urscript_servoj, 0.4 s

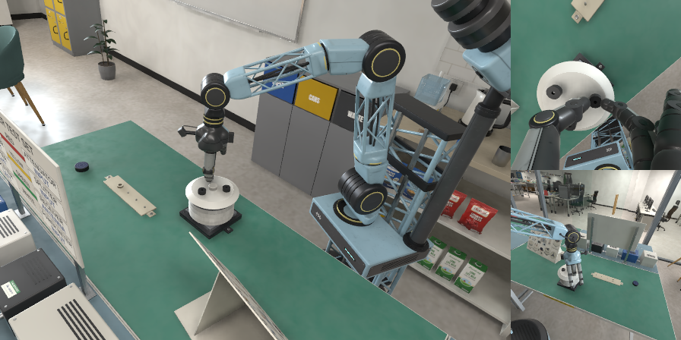R joints 6 8 -11 104 2 67 98, 595 -148 159, 1 0 -100, -43 -90 0, 17, tips 0 -22 176, 30 119 162, 0 19 178, -30 118 162. Torso joints 291. Base. Camera 904 725 826, -39 -72 -57, -91 40 12
servoj([0.0983, 0.1378, -0.1898, 1.8225, 0.0274, 1.1766, 1.7160])
rq_move(226)
set_thumb([0.000, -0.022, 0.176])
set_index([0.030, 0.119, 0.162])
set_middle([0.000, 0.019, 0.178])
set_ring([-0.030, 0.118, 0.162])
set_torso([0.291])
set_base([0.000, 0.000, 0.0000])

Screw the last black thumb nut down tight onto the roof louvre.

servoj([0.0454, 0.1396, -0.2484, 1.8265, 0.0382, 1.1763, 2.3862])
rq_move(250)
set_thumb([0.000, -0.017, 0.174])
set_index([0.030, 0.113, 0.167])
set_middle([0.000, 0.012, 0.176])
set_ring([-0.030, 0.113, 0.166])
set_base([0.000, 0.000, 0.0002])
